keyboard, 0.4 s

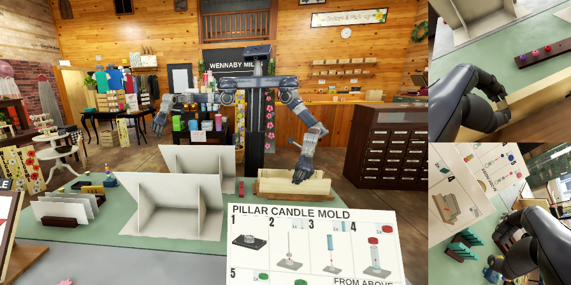R -332 303 1119, -34 94 -1, 1 -1 -100, 24, tips 15 27 124, 24 66 125, 7 66 125, -10 41 66, -21 40 59. L 392 501 902, -36 93 2, 18 5 98, 12, tips 15 -32 124, 23 -60 125, 6 -58 125, -10 -43 56, -22 -42 50. Base. Camera 1446, -1 30 95, 100 3 0

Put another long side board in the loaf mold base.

L> d1 f4 x12 thumb -1 8 2 index 1 -3 1 middle 0 -4 2
